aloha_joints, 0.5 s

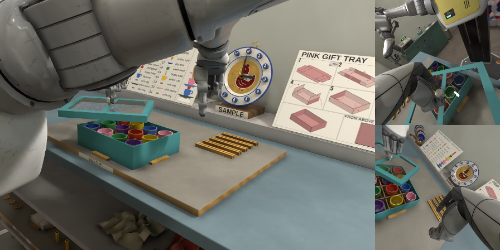R joints 107 90 -99 130 -104 53 -123, 492 -243 179, 0 -1 -100, 97 23 0, 29, tips 13 19 134, 16 82 136, 7 47 80, -11 44 71. L joints 82 50 -66 99 127 -78 -64, 565 70 145, 0 0 -100, 63 78 0, 9, tips 16 -33 134, 17 -67 135, 7 -48 68, -11 -47 60. Torso joints 626. Camera -190 -458 349, 90 33 -29, 36 -93 7
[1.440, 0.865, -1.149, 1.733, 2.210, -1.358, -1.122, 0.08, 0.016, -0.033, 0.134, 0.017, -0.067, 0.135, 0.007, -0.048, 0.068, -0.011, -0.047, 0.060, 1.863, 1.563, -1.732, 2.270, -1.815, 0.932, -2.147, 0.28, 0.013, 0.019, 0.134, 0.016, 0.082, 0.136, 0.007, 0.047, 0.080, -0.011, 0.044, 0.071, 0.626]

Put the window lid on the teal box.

[1.481, 0.682, -1.140, 1.658, 2.237, -1.531, -1.325, 0.00, 0.017, -0.048, 0.129, 0.020, -0.053, 0.131, 0.007, -0.048, 0.068, -0.011, -0.047, 0.060, 1.858, 1.561, -1.734, 2.272, -1.823, 0.929, -2.141, 0.28, 0.013, 0.019, 0.134, 0.016, 0.081, 0.135, 0.007, 0.047, 0.080, -0.011, 0.043, 0.070, 0.628]
